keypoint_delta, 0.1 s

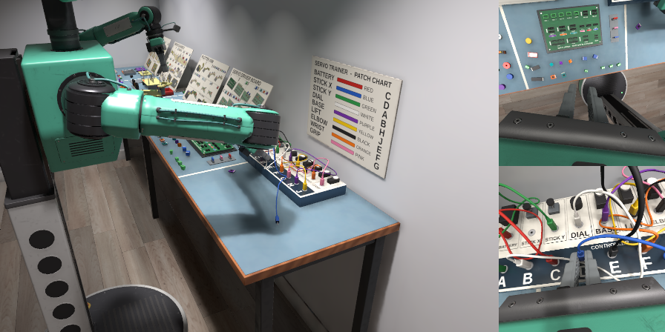R 62 606 1308, 64 69 34, 46 1 -89, 10. L -347 325 1556, 21 97 -13, 12 -16 -98, 19. Base. Camera 669, 0 44 90, 100 0 0

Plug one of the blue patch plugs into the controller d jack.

R502510500501505489492505507 L501500501500501499500501499 B500500500
